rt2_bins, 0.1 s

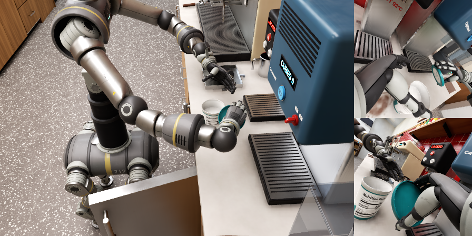R 577 -391 1048, 12 63 -77, 46 65 60, 81, tips 13 -12 102, 18 92 103, 3 92 104, -11 89 102, -24 85 87. L 559 -218 1066, -25 -95 -22, -94 18 27, 81, tips 13 23 96, 18 -101 97, 3 -102 98, -11 -103 95, -24 -99 77. Camera 392 -1170 1739, 0 75 -66, 100 -3 -4

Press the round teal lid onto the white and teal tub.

0 126 130 132 142 130 122 13 128 128 128 128 128 128 128 128 128 128 128 128 128 128 128 129 124 132 127 135 126 0 128 128 128 128 128 128 128 128 128 128 128 128 128 128 128
